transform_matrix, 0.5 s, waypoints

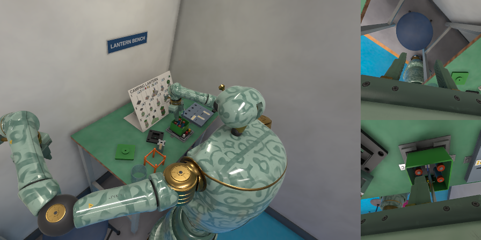R 505 -179 110, -26 -8 -96, 32 -95 0, 0. L 457 547 254, 0 0 -100, 67 -74 0, 58. Base. Camera -75 497 923, 47 -57 -67, -63 -75 20
right matrix: 0.913 0.316 -0.257 0.505 0.305 -0.949 -0.081 -0.179 -0.270 -0.004 -0.963 0.110; gripper: 0.000
left matrix: 0.741 0.671 0.002 0.457 0.671 -0.741 0.000 0.547 0.002 0.002 -1.000 0.254; gripper: 0.058
base: 0.000 0.000 0.000

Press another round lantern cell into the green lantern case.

right matrix: 0.897 0.371 -0.241 0.499 0.360 -0.929 -0.090 -0.180 -0.257 -0.006 -0.966 0.106
left matrix: 0.741 0.671 0.003 0.457 0.671 -0.741 0.000 0.547 0.002 0.002 -1.000 0.254
